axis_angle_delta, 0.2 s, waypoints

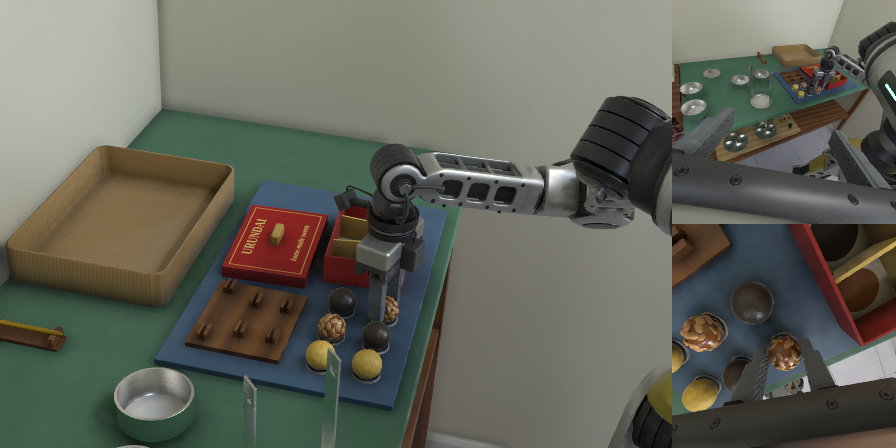R 92 -508 37, 0 0 -100, -95 -31 0, 38. L 271 91 385, 6 -91 -41, -100 -3 -8, 110. Base. Camera 941 270 878, -59 -61 -53, -74 67 5

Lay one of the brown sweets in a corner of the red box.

right position: 0.0 0.0 0.4; gripper: 3.6
base: 0.0 0.0 0.0
